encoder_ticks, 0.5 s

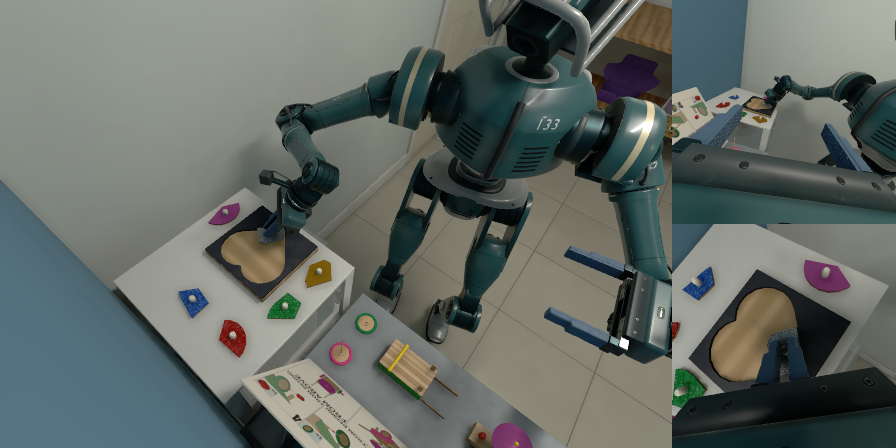R joints 21 61 -21 126 -149 112 89, 407 -416 928, 29 -51 -81, -86 -51 1, 12. L joints 43 30 -7 98 -57 89 -43, 436 135 1155, -15 -99 -7, -99 15 4, 110. Torso joints 378. Base. Camera 814 -81 1619, -56 -23 -79, -42 91 3
2289,2737,1808,3482,352,3325,3066,12,2535,2393,1963,3158,1401,3059,1559,110,378,0,0,2048

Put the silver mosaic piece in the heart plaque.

2303,2776,1760,3486,378,3293,3110,0,2537,2393,1963,3157,1401,3059,1560,110,377,0,0,2048
